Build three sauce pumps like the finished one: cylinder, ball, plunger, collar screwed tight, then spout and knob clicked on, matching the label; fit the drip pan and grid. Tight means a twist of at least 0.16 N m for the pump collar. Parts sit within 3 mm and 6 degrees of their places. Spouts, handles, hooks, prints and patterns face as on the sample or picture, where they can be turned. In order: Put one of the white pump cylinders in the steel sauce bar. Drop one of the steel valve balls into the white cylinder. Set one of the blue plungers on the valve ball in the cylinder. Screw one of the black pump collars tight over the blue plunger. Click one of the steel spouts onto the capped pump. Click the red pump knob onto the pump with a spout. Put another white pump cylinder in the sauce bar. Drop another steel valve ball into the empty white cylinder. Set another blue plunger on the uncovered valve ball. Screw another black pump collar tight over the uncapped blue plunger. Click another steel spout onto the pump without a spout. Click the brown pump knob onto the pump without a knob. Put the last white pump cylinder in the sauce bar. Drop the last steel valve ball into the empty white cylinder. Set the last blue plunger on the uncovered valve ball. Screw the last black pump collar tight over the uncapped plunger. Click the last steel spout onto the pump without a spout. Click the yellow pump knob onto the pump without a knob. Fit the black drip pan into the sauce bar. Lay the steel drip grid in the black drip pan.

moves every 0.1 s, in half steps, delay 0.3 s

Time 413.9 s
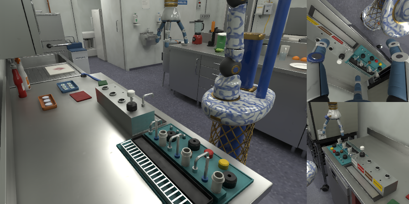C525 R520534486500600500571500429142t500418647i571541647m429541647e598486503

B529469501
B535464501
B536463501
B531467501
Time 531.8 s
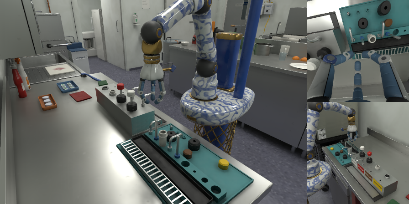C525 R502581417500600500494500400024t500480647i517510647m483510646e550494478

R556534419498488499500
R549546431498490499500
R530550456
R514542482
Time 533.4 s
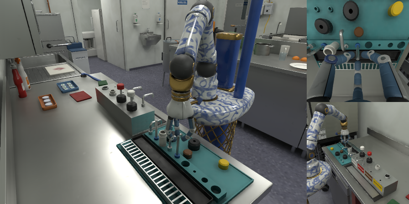C525 R522605391500600500508500400017t500483646i515508646m486508646e548504459

R500504500i502501501
R500500500t500498501
Rt500504501i497498501m503498501
hold
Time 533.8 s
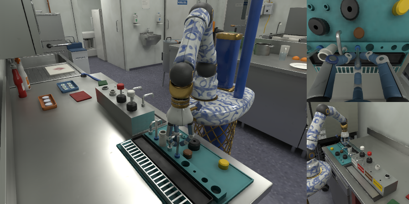C525 R522608391500600500508500400016t500484646i514508646m486508646e547505458

Rt500505500i496498500m505497500
Rt500506500i495497500m505497500
Rt500506500i495497500m505497500
Rt500501499i498499499m502499499
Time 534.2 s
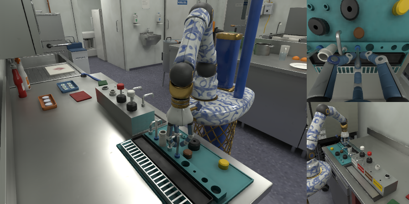C525 R522608391500600500508500400010t500487647i511506647m489507647e547505458

Rt500504496i493496495m507496495
Rt500508494i488494491m512493491
Rt500512494i486492491m515492491
Rt500511495m514492492
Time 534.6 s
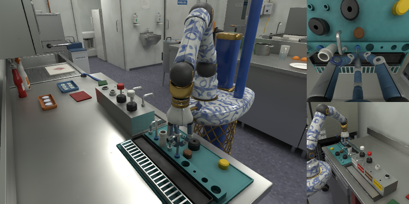C525 R522608391500600500508500400007t500489647i510506647m490506647e547505458

hold
Ri487493492
hold
hold
R500478500
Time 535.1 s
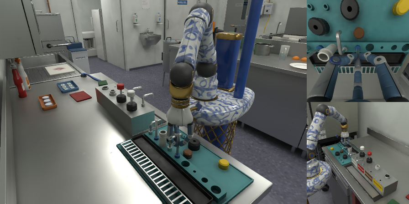C525 R522608391500600500508500400004t500490646i509505646m491505646e547505458

R499454502
R498432506
R491416512
R482410525
R471410540
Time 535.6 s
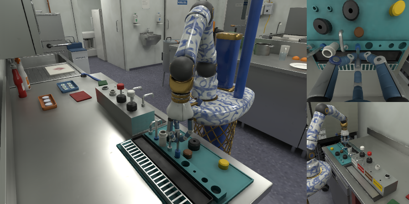C525 R522600391500600500508500400004t500490646i509505646m491505647e549503461

R464416553
R456428562
R451438571502500501500
R446444576
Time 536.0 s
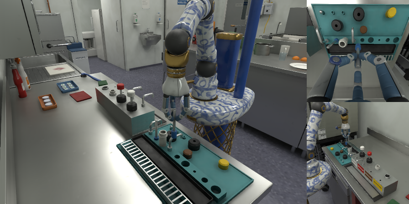C525 R516580399500600499508499400004t500490646i509505646m491505647e551497471

R446452577
R443458579
R442464580
R442468582
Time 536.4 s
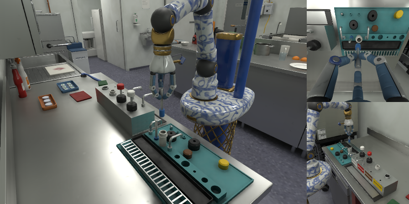C525 R504568415500600500508500400004t500490646i509505646m491505647e552492481

R439470583
R441474584
R441476584
R440478586
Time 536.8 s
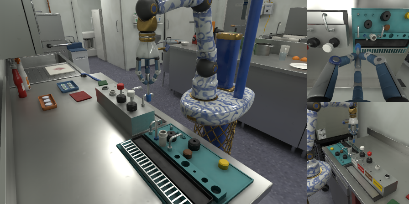C525 R491561432500600500508500400004t500490646i509505646m491505647e552491488

R438480585
R438482585
R438484585
R438488585
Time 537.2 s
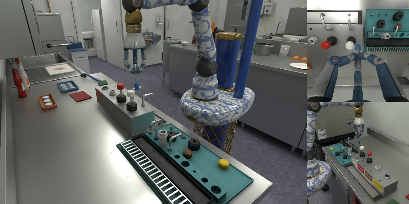C525 R478556451501600500508500400004t500490646i509505646m491505647e549491492

R436492586
R438498587
R438504585
R441512584
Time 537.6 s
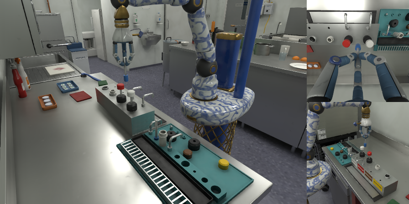C525 R464553469501600500508500400004t500490646i509505646m491505647e542493494

R442528580
R444544577
R457564560
R470576542
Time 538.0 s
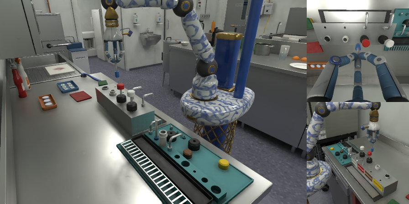C525 R451557488501600500508500400004t500490646i509505646m491505647e532497497

R485568522
R495550507e494506493
R500524500
hold
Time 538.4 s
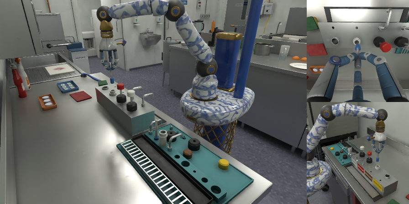C525 R443571498501600500508500400004t500490646i509505646m491505647e525501499

R500500500
hold
Ri487494492m514493491
hold
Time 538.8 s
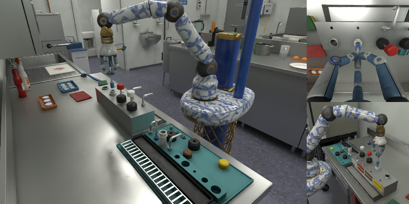C525 R443575498500600500508500400004t500490646i509505646m491505647e525502498

hold
R498512499
R498528499
R498540499
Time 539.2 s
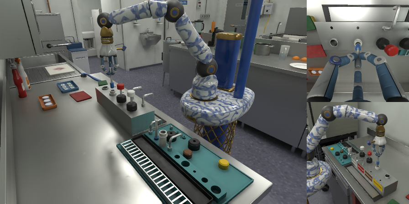C525 R443575498500600500508500400004t500490646i509505646m491505646e525502498

R500548500
R502556501
R502562501
R500554500
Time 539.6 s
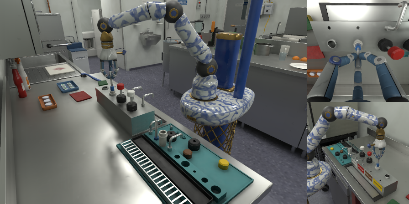C525 R443582498500600500508500400004t500490646i509505646m491505646e523503498

R500538500
R500522500
hold
hold
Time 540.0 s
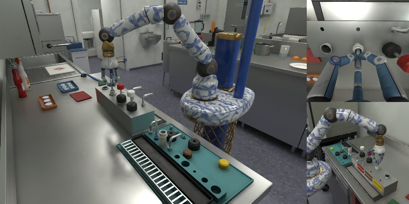C525 R443593498500600500508500400004t500490646i509505646m491505646e521504498

hold
Rt500505498i493496497m507496496
Rt500499500i499500500m501500500
Ri501500500m499500500
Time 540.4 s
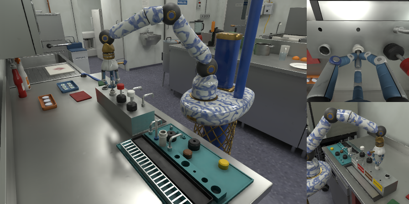C525 R443594498500600500508500400004t500490646i509505646m491505646e521504498

Rt500498500i501501500m499501500
Rt500498499i502501499m498501499
Rt500497500i502501500m498501500
Rt500494500i506504500m494503500
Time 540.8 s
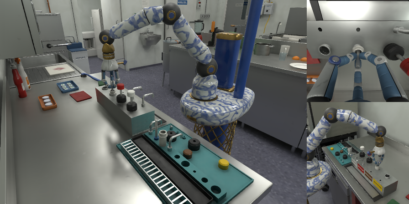C525 R443594498500600500508500400008t500488646i511506646m490506647e521504498

Ri505503500
Rt500496500i503502500
Rt500498500
hold
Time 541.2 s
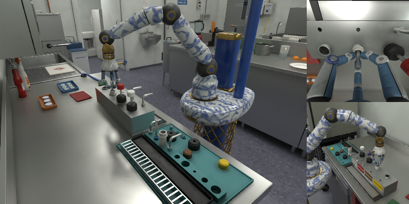C525 R443594498500600500508500400018t500483646i515509646m485509646e521505498

hold
R500478500
R500456500t500496500i503502500m497502500
R503442499t500491500i508505500m492504500
R503434497t500486500i513507500m488507500
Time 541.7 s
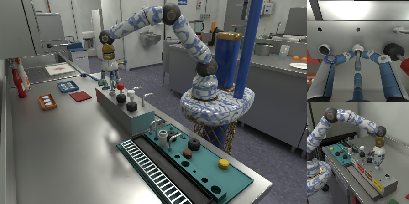C525 R443592498500600500508500400021t500481646i516509646m483510646e521504498

R513422488500494500500t500484500i515508500m486508500
R527416476500488500500
R547430458500484500500
R563456443500484500500
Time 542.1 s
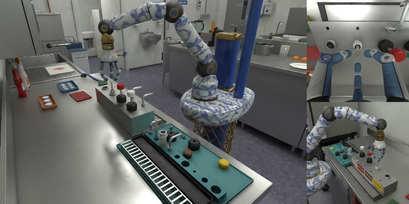C525 R444578497500600500509500400046t500468646i527515646m473515646e525501498

R573480434500482500500
R577498429499480497500
R577514431499478497500
R575522431501476498500
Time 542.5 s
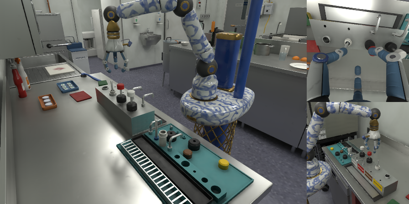C525 R457567485499600500522500402059t500462646i533519646m467519646e538494497

R577528431501476498500
R574532432500476500500
R571536435500476500500
R573538436499474497500
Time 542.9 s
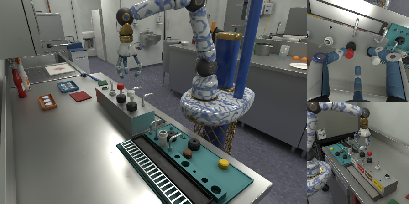C525 R474571471500600500538500407060t500462646i533519646m467519646e550490497

R571540435499474497500
R571542435498474499500
R571542435500474500500
R571542435500474500500
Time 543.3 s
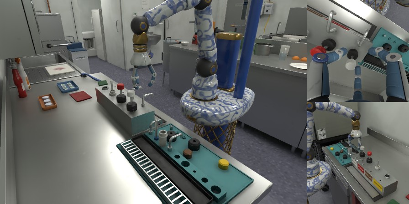C525 R490580457500600500555500416060t500462646i533519646m467519646e556488496

R570542437498474499500
R570542437498476499500
R570542437501476498500
R569542435501478498500
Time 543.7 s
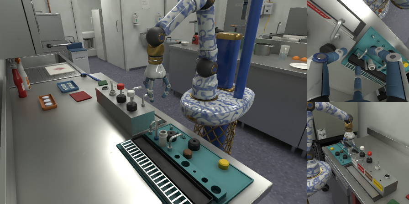C525 R505589443499600500570501429060t500462646i533519646m467519646e558488493

R569542435498478499500
R571542435498480499500
R570542437498482499500
R568542437498482499500
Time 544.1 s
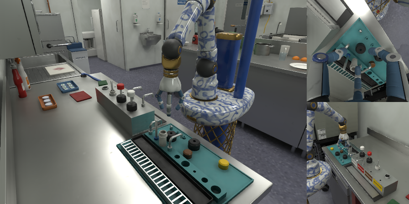C525 R521599429500600501581501442060t500462646i533519646m467519646e556490487

R567546438498484499500
R560548446498488499500
R540544464498492499500
R517538483498496499500
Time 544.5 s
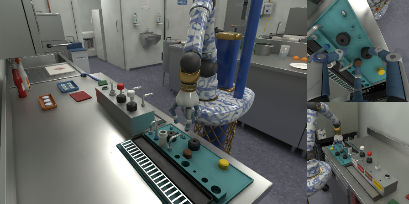C525 R536608415500600501588501453060t500462646i533519646m467519646e554494476

R504522495
hold
hold
hold
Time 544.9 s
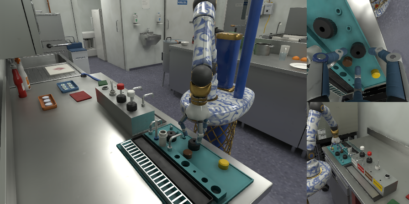C525 R542616410500600500590500456060t500462646i533519646m467519646e552497469

R499500502
hold
hold
hold
R500518500
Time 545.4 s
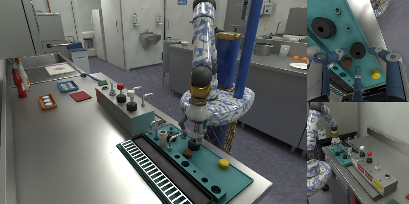C525 R542617410500600500590500456060t500462646i533519646m467519646e552497469

R502536501t500502500i498499500m502499500
R500538500t500504499i495498499m505497499
R499528502t500502500i499500500m502499500
R499516502t500504499i494497499m506497499
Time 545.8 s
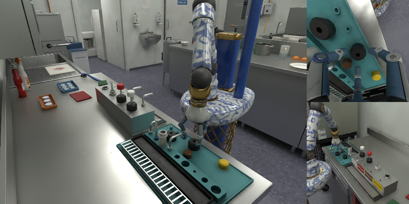C525 R542620411500600500590500457059t500462646i533519646m467519646e551498467

Rt500499501i501500501m499501501
hold
Rt500501501i500500501m501499501
Rt500508500i496498500m504497500
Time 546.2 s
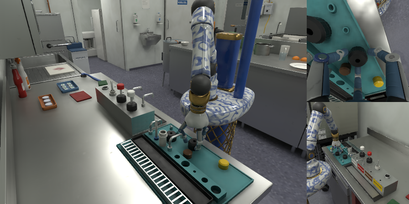C525 R542624411500600500590500456050t500466646i529517646m472516646e550500465

Rt500505500
Rt500505500i496498500m505497500
Rt500501500i499500500m501499500
Rt500508498i492495498m509495497
Rt500514495i484491494m516491493
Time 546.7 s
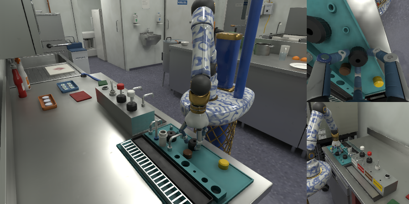C525 R542624411500600500590500456046t500469647i527516647m473515647e550500465

Rt500518493i479488491m522488490
Ri480488490
Rt500516494
Rm520487491
Ri480489491
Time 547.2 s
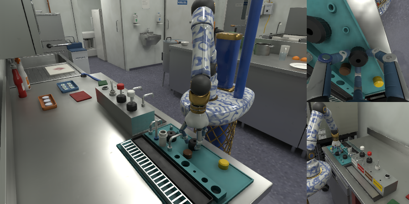C525 R542624411500600500590500456042t500472646i526515646m475515646e550500465

hold
R500496500
R499478502
R493456508
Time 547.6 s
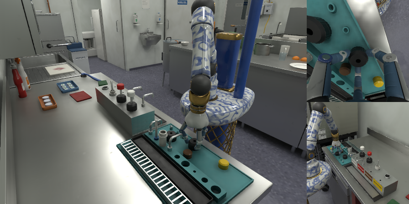C525 R542624411500600500590500456042t500471646i526515646m475515646e550500465

R475436525500498500500
R459428540
R443434551500498500500
R436444559502496501500
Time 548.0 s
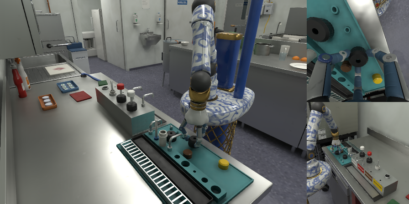C525 R540618412500600500590500457042t500471646i526515646m475515646e552496472

R432452563
R429456565502496501500
R427458566
R429458565502496501500
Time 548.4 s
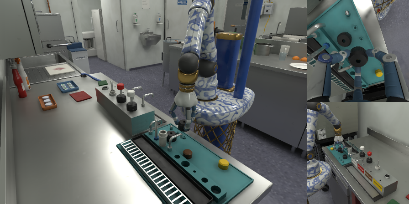C525 R528604423500600499591500459042t500471646i526515646m475515646e555491485

R429458565
R429458565502496501500
R429458565500496500500
R429456565500496500500
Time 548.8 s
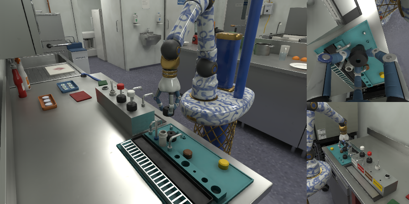C525 R512595437500600499592500461042t500471646i526515646m475515646e557489492

R429456565502496501500
R427458564502496501500
R427458564502496501500
R429458565502496501500
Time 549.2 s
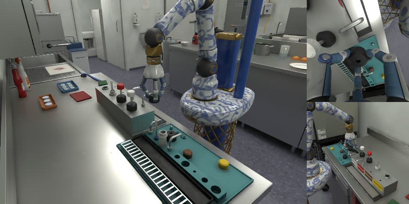C525 R496585451500600499593499464042t500471646i526515646m475515646e556488496

R429458565502496501500
R429458565500496500500
R427460564500496500500
R427462566
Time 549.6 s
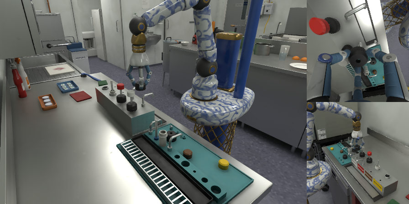C525 R480576465500600500594500467042t500471646i526515646m475515646e551489498

R427468566502498501500
R426474568502496501500
R423486569
R424500567499498502500
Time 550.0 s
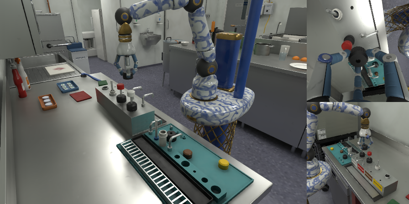C525 R465567479501600499595499469042t500471646i526515646m475515646e542492499

R437528557499498502500
R455552543
R476556523
R491546507
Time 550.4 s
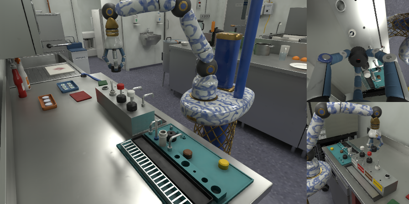C525 R448566493501600499596499472042t500471646i526515646m475515646e528499502

R500524500
R501506498
hold
hold
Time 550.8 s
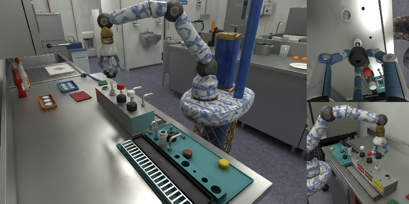C525 R443577498500600500596499472042t500471646i526515646m475515646e524501503

R500500500500498500500
hold
hold
hold
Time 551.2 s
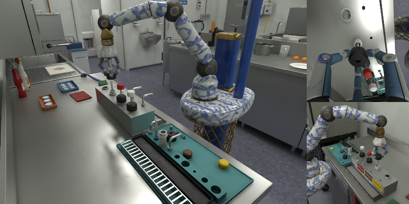C525 R444577498500600500596500473042t500471646i526515646m475515646e524501503

R499512502
R499526502
R499538502e495504491
R500546500
R500554500
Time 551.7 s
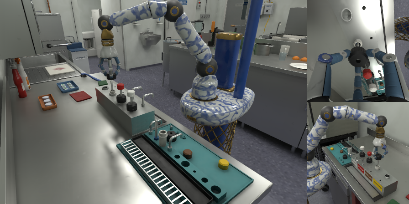C525 R443579498500600500596500473042t500471646i526515646m475515646e524502503

R500558500
R500550500
R500538500
R500528500
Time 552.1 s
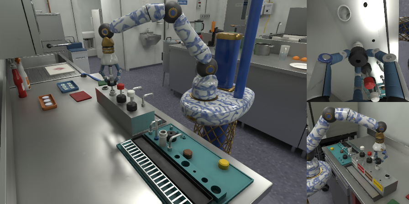C525 R443590498500600500596500473042t500471646i526515646m475515646e521504502

R500520500
R500512500i481488491m519487490
hold
hold
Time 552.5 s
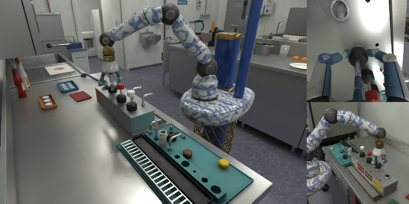C525 R443598498500600500596500473042t500471646i526515646m475515646e519505502

R502500501500526500500
R502500501500554500500
R501500503500578500500
R501502503500596500500
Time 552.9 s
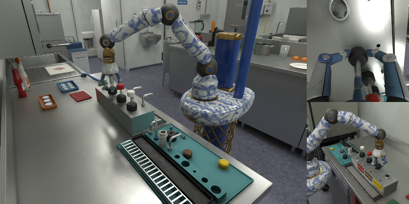C525 R443599498500600500596500471042t500471646i525515646m474514646e519505501

R501502503498606499500
R502502501498608499500
R500502500499608497500
R500502500501606498500
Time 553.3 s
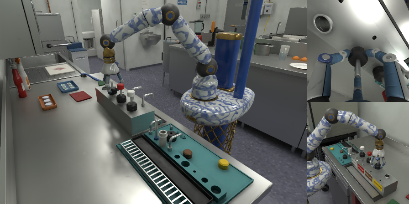C525 R443599498499600500561500420042t500471646i525515646m474514646e520505497

R499502502500606500500e499506470
R501502503498608499500
R502502501498608499500
R500502500499608497500
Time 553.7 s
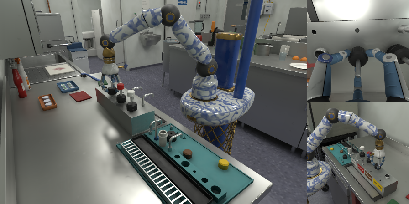C525 R443599498500600500485500401042t500471646i526515646m474514646e520506492

R499502502501606498500
R499502502500608500500
R501502503500608500500
R499504502498608499500e497514471
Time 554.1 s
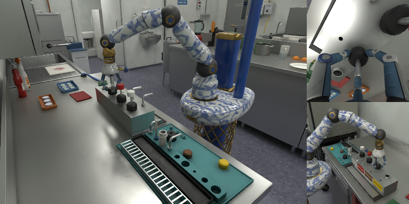C525 R443599498500600500418500443042t500471646i526515646m475515646e519508487

R499504502500606500500
R499504502501608498500
R499504502501608498500
R499504502500608500500
